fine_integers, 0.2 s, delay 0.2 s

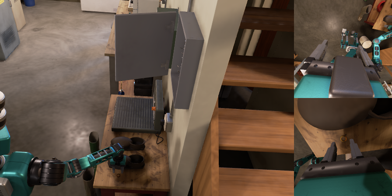R 428 -452 57, 0 0 -100, 1 -100 0, 42. L 381 226 772, 0 0 -100, 0 -100 0, 94. Camera -560 -559 1464, 78 -3 -62, 1 -100 7
42808,-45222,5705,-31380,-181,2,4242,38086,22574,77221,31413,1,10,9400

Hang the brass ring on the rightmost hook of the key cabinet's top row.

42836,-45319,2091,-31441,4,-24,4242,38091,22564,77223,31414,2,9,9400
